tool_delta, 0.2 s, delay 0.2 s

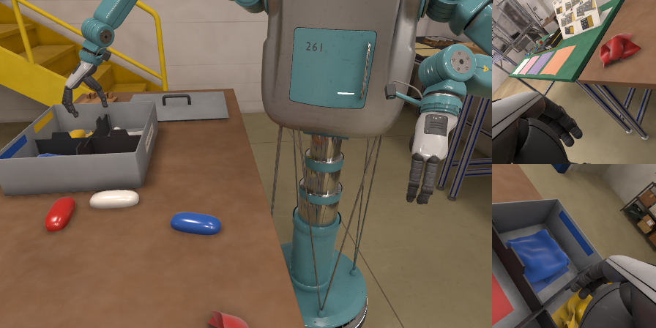R -476 351 1003, 19 98 7, -91 20 -37, 73, tips 15 4 124, 21 92 126, 4 93 125. L 306 337 526, 0 100 0, 35 0 94, 34, tips 15 -22 124, 21 -71 125, 4 -71 125. Base. Camera 510, 0 48 88, 100 0 0

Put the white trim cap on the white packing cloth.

R537492496496497478493t500506500i500496500m500495500 L500500500500500500499t500501500m500500500 B500500500
